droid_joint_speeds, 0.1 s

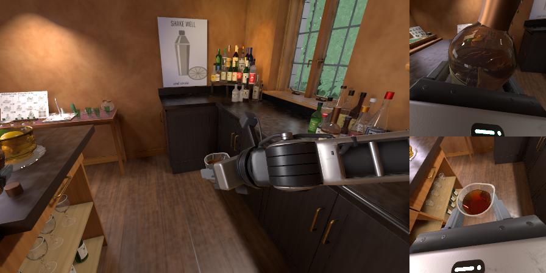R joints 109 39 -106 124 42 -52 -102, 494 -28 143, 73 42 -54, 50 -86 0, 54. L joints 98 89 -115 105 -13 -49 -91, 518 570 125, 85 52 -8, 48 -82 -32, 92. Torso joints 482. Base. Head 0 24. Camera 133 1 389, 91 0 -41, 0 -100 0

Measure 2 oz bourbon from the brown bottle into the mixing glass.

[0.00, 0.00, 0.00, 0.00, 0.00, 0.00, 0.00, 0.56, -0.09, 0.00, 0.13, -0.65, 0.16, 0.39, 0.36, 0.26, 0.000, 0.000, 0.000, 0.00, 0.00, 0.00]
